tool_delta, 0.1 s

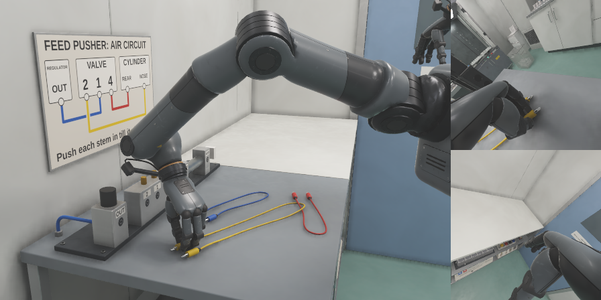R 633 51 1257, 0 100 0, -14 0 99, 96, tips 17 -13 122, 29 106 124, 6 107 125, -18 107 121. L -90 415 775, -2 100 1, -66 -2 75, 6, tips 17 -37 122, 25 -60 124, 6 -58 124, -13 -40 60. Base. Camera 430, 0 26 97, 100 0 0

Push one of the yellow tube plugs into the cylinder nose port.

R501501500500500500500 L499501498500500500494t503479492i499511496m500509496r500500498 B500500500
